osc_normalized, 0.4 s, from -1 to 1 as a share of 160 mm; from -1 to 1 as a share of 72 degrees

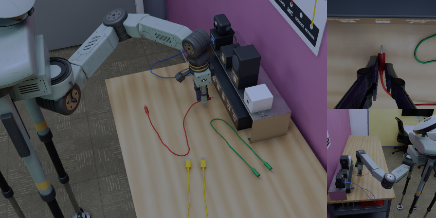R 710 -23 54, 10 0 -100, 2 -100 0, 11. Base. Camera 388 -1043 1081, 12 69 -71, 97 -23 -6

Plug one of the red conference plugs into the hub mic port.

[0.125, 0.000, -0.031, -0.003, 0.001, -0.004, 1.00, 0.000, 0.000, 0.000]
